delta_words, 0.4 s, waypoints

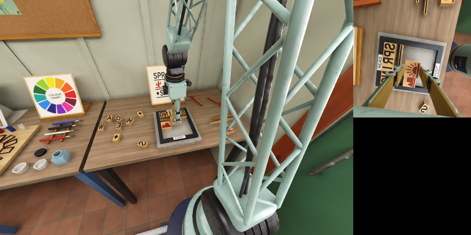R -4 485 529, 1 100 -1, 23 -1 -97, 55. Base. Head -29 43. Camera 584, 0 68 73, 100 0 0

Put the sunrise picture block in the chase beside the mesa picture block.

R left 1 down 11 tipleft 1 close 8 B500500500 E501500
